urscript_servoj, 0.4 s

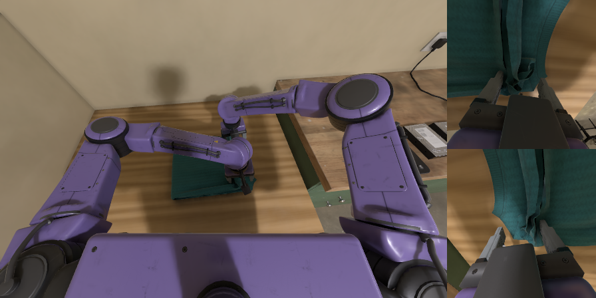R joints 110 7 50 82 -45 -77 -105, 524 -53 37, 2 -15 -99, -15 98 -15, 75. L joints 84 16 81 113 -76 -88 127, 341 -68 35, 2 -15 -99, 4 -99 15, 75. Torso joints 708. Base. Head 0 58. Camera 119 -1 609, 53 0 -85, 0 -100 0
servoj([1.9253, 0.1258, 0.8659, 1.4365, -0.7774, -1.3487, -1.8333]) # right
rq_move(51) # right
servoj([1.4691, 0.2710, 1.4152, 1.9651, -1.3211, -1.5366, 2.2119]) # left
rq_move(52) # left
set_torso([0.708])
set_base([0.000, 0.000, 0.0000])
set_head([0.0013, 1.0106])

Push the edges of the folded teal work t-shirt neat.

servoj([1.9513, 0.2321, 0.8286, 1.5034, -0.8166, -1.3278, -1.8856]) # right
servoj([1.4627, 0.1084, 1.4262, 1.8006, -1.2999, -1.5398, 2.2100]) # left
set_base([0.000, 0.000, -0.0004])
